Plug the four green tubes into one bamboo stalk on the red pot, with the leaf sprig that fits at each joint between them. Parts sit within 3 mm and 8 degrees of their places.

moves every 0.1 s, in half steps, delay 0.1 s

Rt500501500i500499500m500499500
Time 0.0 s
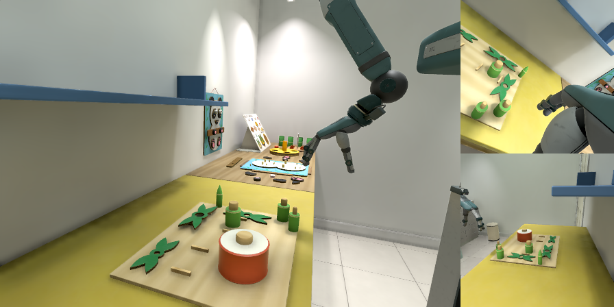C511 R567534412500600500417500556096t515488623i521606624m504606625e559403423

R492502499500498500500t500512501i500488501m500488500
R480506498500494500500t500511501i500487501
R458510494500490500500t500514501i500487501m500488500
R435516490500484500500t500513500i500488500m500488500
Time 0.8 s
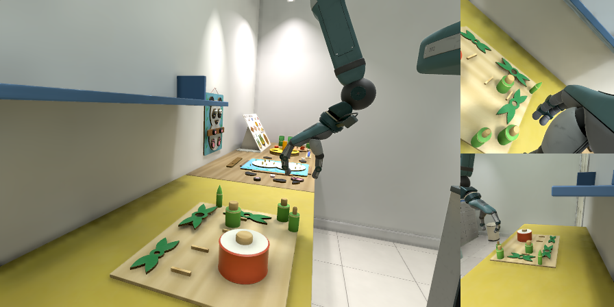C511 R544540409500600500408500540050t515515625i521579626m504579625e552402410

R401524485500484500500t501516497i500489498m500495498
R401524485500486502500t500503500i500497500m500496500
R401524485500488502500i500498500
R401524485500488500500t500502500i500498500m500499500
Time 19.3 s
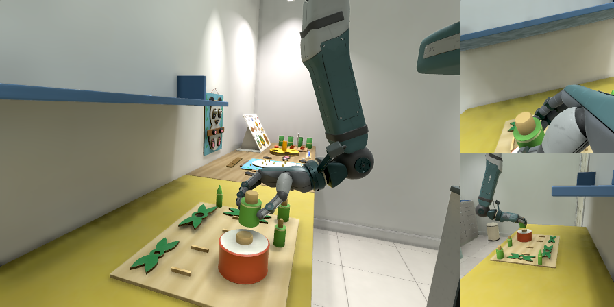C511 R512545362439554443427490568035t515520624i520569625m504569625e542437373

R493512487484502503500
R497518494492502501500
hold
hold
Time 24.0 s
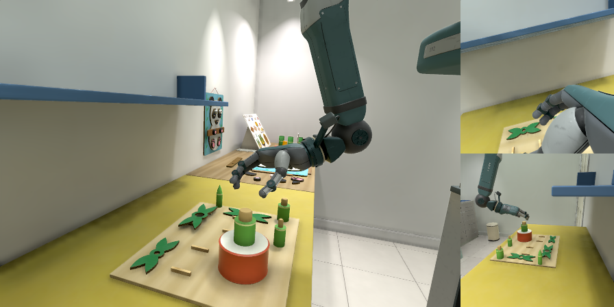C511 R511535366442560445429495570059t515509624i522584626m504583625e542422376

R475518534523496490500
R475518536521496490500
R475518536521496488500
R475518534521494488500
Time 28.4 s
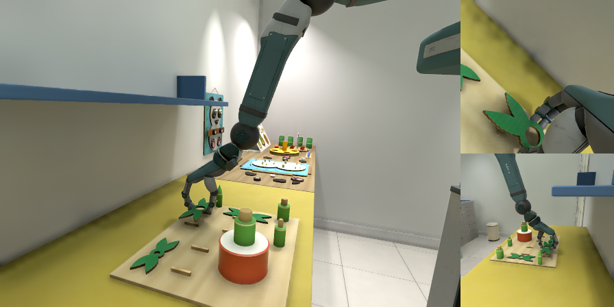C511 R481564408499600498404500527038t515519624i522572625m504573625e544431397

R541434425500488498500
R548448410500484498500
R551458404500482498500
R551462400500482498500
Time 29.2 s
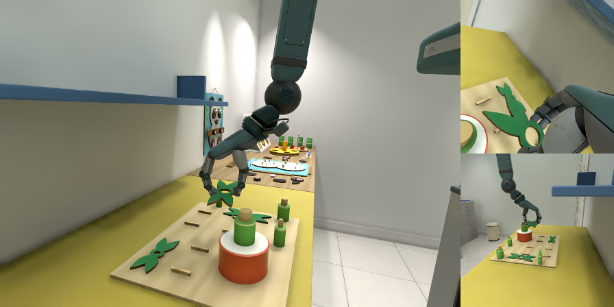C511 R500541375499600498400499504038t515519624i522572625m504573625e545402379

R546486412498480500500
R529508442498488500500
R510526473
R501524492500498498500t503519496
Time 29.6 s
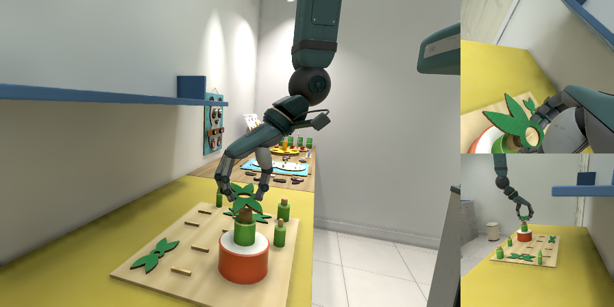C511 R509539358500600497400500491038t515519624i522572625m504573625e547400367

hold
hold
hold
R502504500
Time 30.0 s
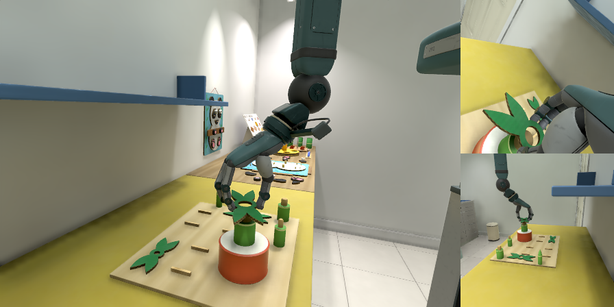C511 R509541358501600498400500490038t516519624i522572625m504572625e546401367

R504508500
R502512500
R500512498
R500514500
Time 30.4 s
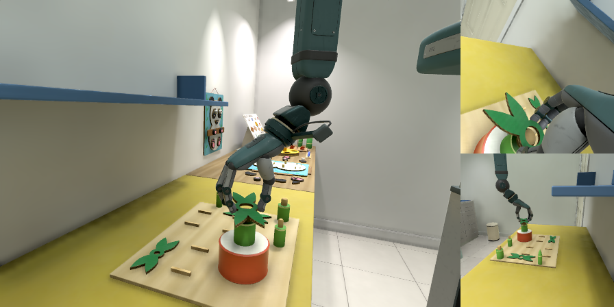C511 R509543358501600498400500490038t516519624i522572625m504572625e546403367

R500518500
R500520500
R500518500
hold
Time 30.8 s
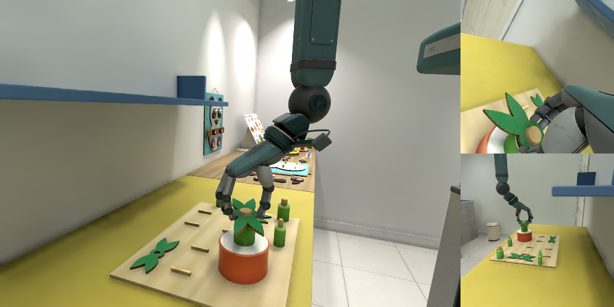C511 R509547357501600497400500490038t516519624i522572625m504572625e545407366

hold
R500500500
hold
Rt500514497i499491498m500495499
Rt500505500i500497500m500498500
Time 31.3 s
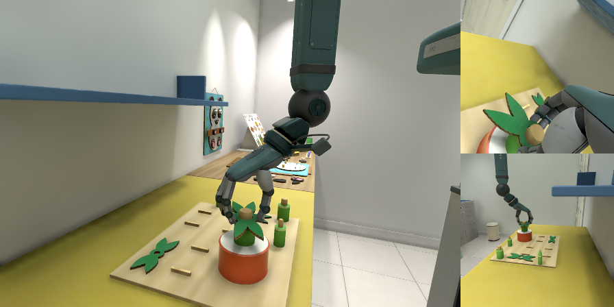C511 R509548358501600497400500490038t516519624i522572625m504572625e545407367

Rt500499500i500501500m500501500
R500498500t500497500i500503500m500503500
Rt500495500i500505500m500505500
Rt500491500i500511500m500510500
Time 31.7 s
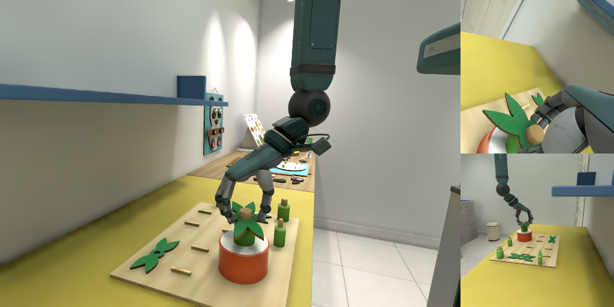C511 R509547357501600497400500490045t516516624i522575626m504575625e545407366

Rt499494500i500509500m500508500
Ri499505500
hold
hold
hold
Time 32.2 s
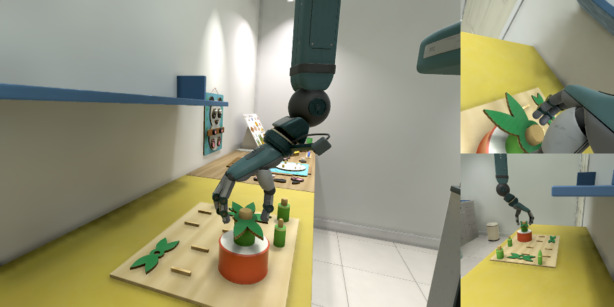C511 R509547357501600497400500490059t515510624i521584626m504583625e545407366

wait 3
R500498500
R500486500
R502472502
R505452509500502500500
R510442521500504500500t500507500i500495500m500494500
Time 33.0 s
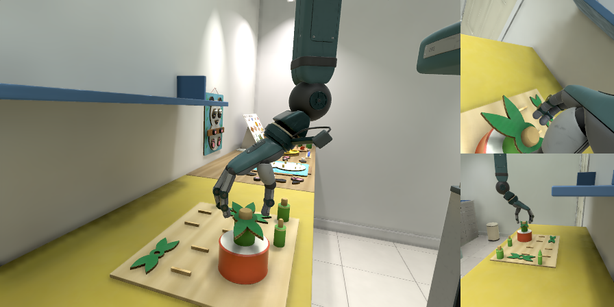C511 R510543358501600498400500490059t515510624i521584626m504583625e545404367

R526462549500510500500t500513500i500489500m500488500
R541494576500516500500t500513500i500489500m500488500
R550514589500520500500t500504500i500497500m500499500
R550518593502522500500t501516497i500490498m500495499
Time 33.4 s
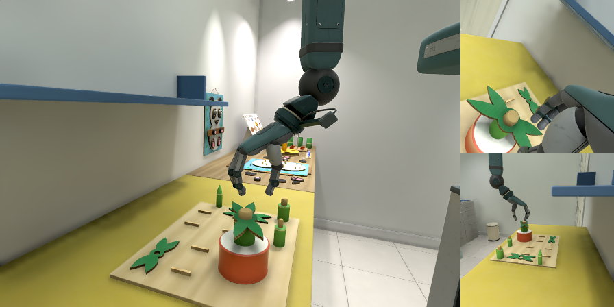C511 R517538372500600498400500501036t516522624i521573626m504572625e547398376

R550518593502524500500t500502499i500496499m500498499
R550520593502524500500t501513497i500488498m500492499
R552520593502524498500t499495501i500502500m500501500
R550518595502526498500t500506500i500497500m500498500
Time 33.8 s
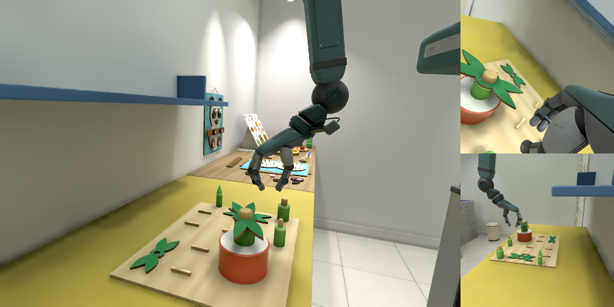C511 R526542388499600499401500516021t516531623i521565624m504568625e546401387

R552520593502528500500t499493502i500505501m500502501
R550522591502528500500
R545532582502526500500
R536540570502520500500
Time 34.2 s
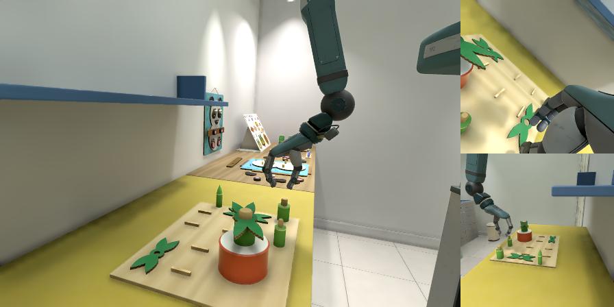C511 R537547408499600499407500537030t515525624i521569625m504570625e549408408

R522542542502512498500
R509534517
R502520504
hold
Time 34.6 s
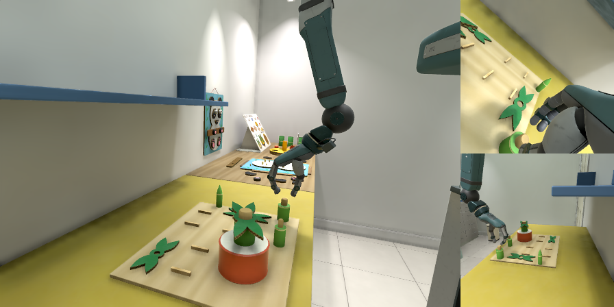C511 R540554413500600500409500542031t515524624i521570625m504570625e550415413

hold
hold
R500512500
R500524498t500506500i500496500m500495500
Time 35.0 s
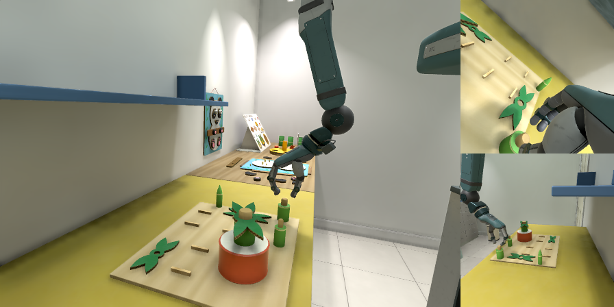C511 R540555414500600500409500542031t515524624i521570625m504570625e550417413

R500530498
R500528500t500506500i500496500m500494500
R500518500t500505500i500496500m500494500
R500506500t500504500i500496500m500495500
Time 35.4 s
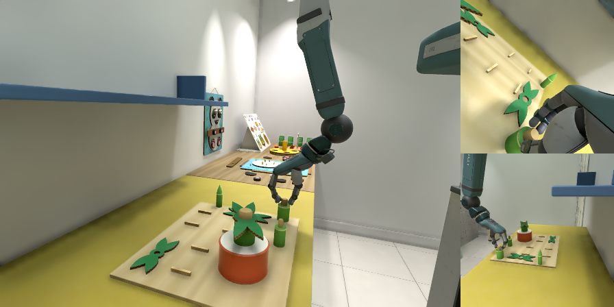C511 R540561414500600500409500542020t515530625i521565625m504564626e549421413

Rt500505500i500496500m500494500
Rt500505500i500496500m500494500
Rt500500499i500495500m500499499
Rt500505498i500498499m500498498
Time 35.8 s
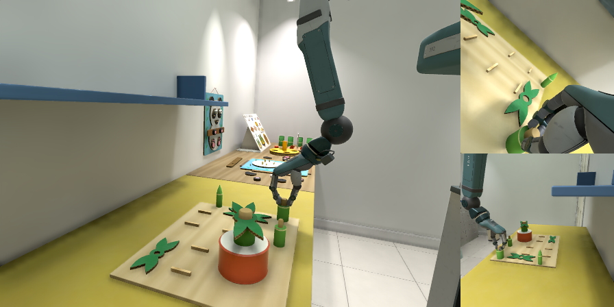C511 R540561414500600500409500542013t515533625i521561626m504559626e549422413

Rt501512496i500495498m500496498
Rt502519494i500492497m500494498
R500498500t501514496i500493498m500495498
R500486500
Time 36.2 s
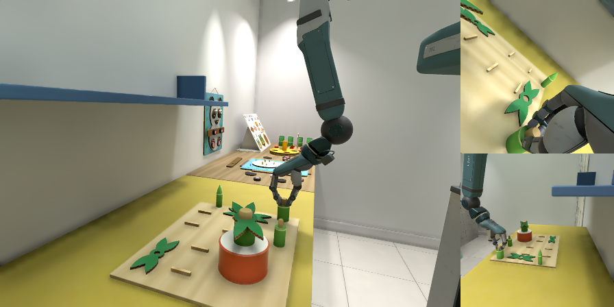C511 R540561414500600500409500542010t516535624i522561625m504559626e549422413

R498468500
R495442493500498500500
R492422481500494500500
R478422458500486500500t501513496i499492497m501494498
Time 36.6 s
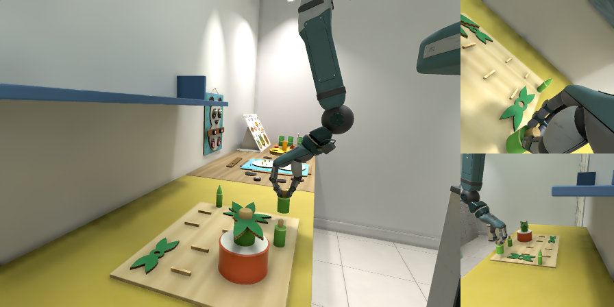C511 R539550412500600500408500540011t516535624i522561625m504559625e550411411

R464434434500478500500t501515495i499491497
R455448418500472500500t501517494i499490496m500493497
R452458411500472500500t501518494i499490496m500493497
R450462407498472500500
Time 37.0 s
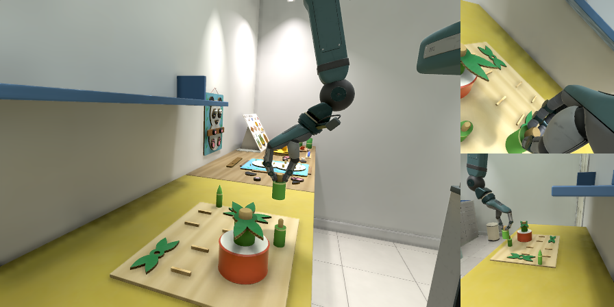C511 R532539399500600500403500525010t515535624i521560625m504559626e549400401

R450462407498472500500
R450464407500472500500
R450464405500474500500t501515495i499491497m501494497
R450462405498476500500t501517494i499490497m501493497
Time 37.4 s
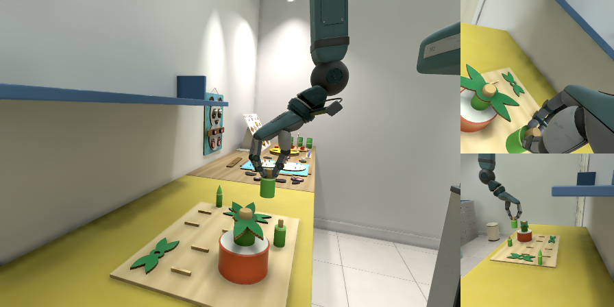C511 R522531380500600501400500505010t515535624i521560625m504559625e550391384

R450464407498478500500t501512496i500493498m500495498
R452476409500478502500t501514495i500492497m500494497
R459490418500482502500t500512496i500493498m500495498
R475510448500490500500
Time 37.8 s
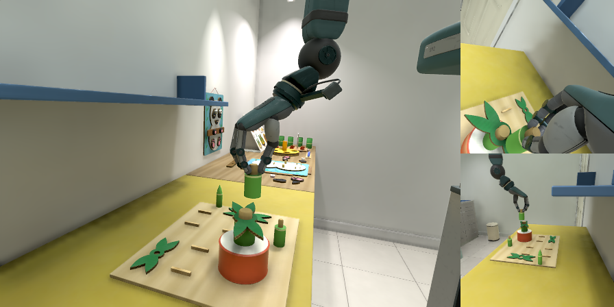C511 R511525360500600500401500488010t515535624i521561625m504559625e553385369

R490524479i499493498
R498520496
hold
R502500498500500502500
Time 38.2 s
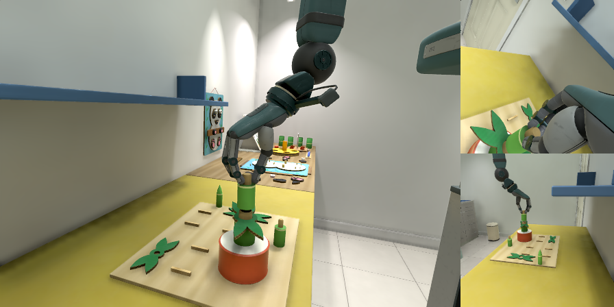C511 R509528357500600500401500486010t515535624i521561625m504559626e552389367

hold
R500502500500500500500
R500502502
R500502502500500502500
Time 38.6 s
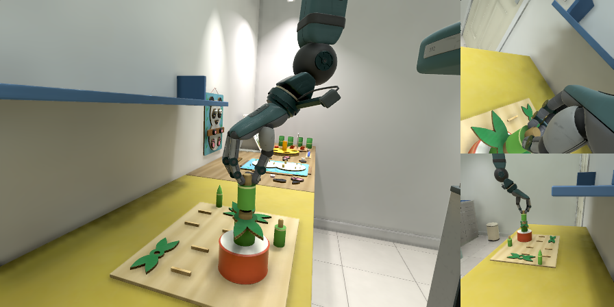C511 R510529357500600500401500486010t515535624i521561625m504559626e551389367

R502504502
R504506502500498504500
R504508502
R502508500500500502500
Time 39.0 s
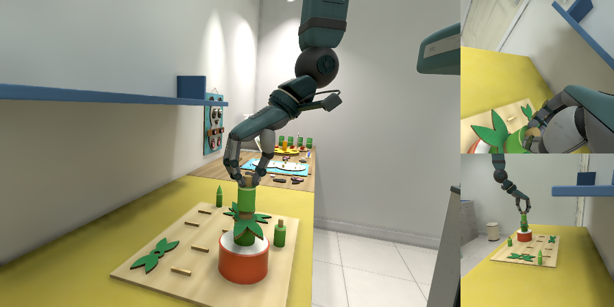C511 R510529357498600500401498486010t515535624i521561625m504559626e551390367

R500510500500500502500
R500514500
R500518500
R500518500
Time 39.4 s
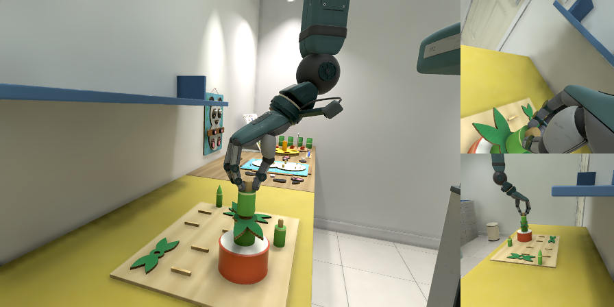C511 R510532358497600500401497485010t515535624i521561625m504559626e549393367

R500520500t501514496i499491497m501494498
R500522500t501516495i499490496m501493497
R500522500t502517494
R502522500t502519493i500490497
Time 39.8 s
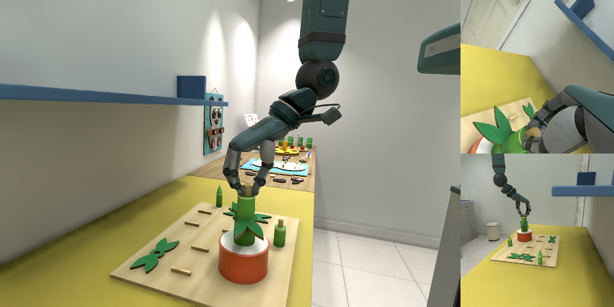C511 R510534358496600500401496486011t515534625i521560625m504559625e549395367

hold
hold
R502512500t502522492i499488496m500493497
R502504500t502517494i499491497m500494498
R502502500t500506498i500497499m500498499
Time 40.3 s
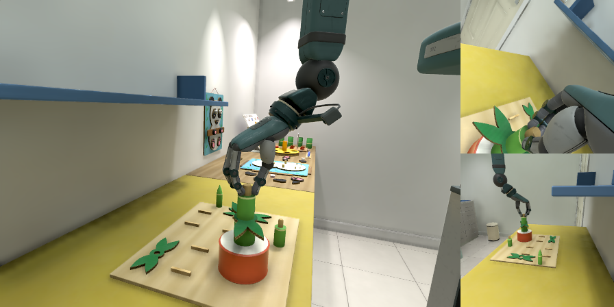C511 R510534358496600500401496486011t515534624i521560625m504559625e549395367

R502500500t500499500i500501500m500501500
Rt500496500i500503500m500503500
Rt500494500i500505500m500505500
Rt500491500i500509500m500509500
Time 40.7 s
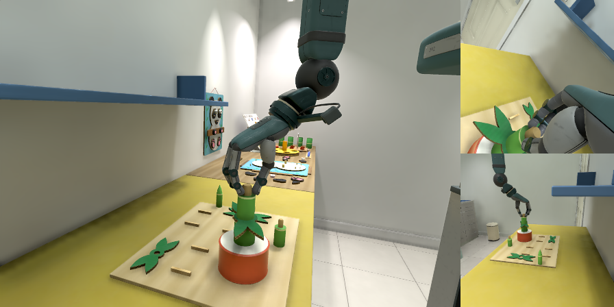C511 R510534358497600500401497486015t515532624i521562625m504561625e549394367

R500498500i500509500m500509500
R500486500t500496500i500504500m500508500
R500474500t500499500i500499500m500502500
R500466500t500501500m500499500
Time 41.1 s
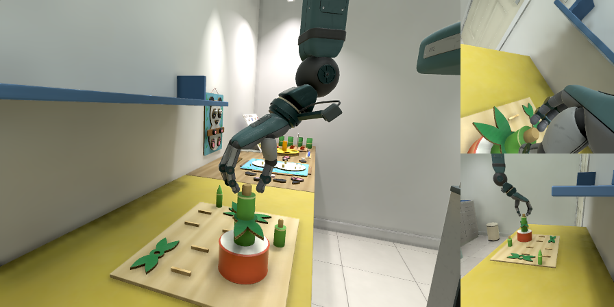C511 R510532358497600500401497486032t515524624i521571625m504571625e549393367

R500466500
R500480500
R500494500
hold
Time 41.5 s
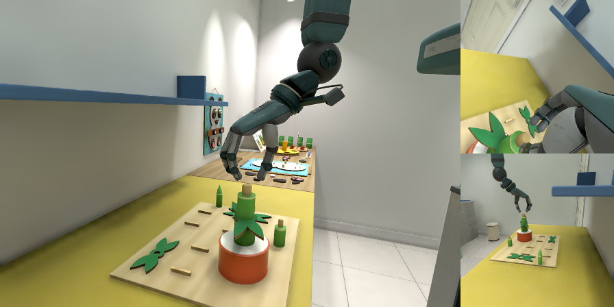C511 R510527358497600500401497486029t515525624i521568625m504569625e552388367

hold
Rt500499500i500502501m500499500
Rt500491502i499511503m500491496
Rt500478502i497523502m501481479
Rt500469499i495528499m502476460
Rt500472497i495526496m501485458
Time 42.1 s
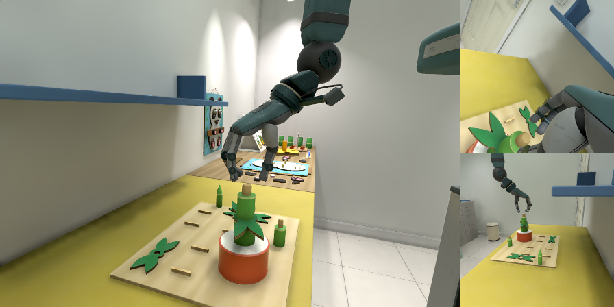C511 R510527358497600500401497486044t515511627i520585628m505554611e552388367

Rt500482497i498516497
Ri498507498m501500489
Rm500500496
Ri499500500
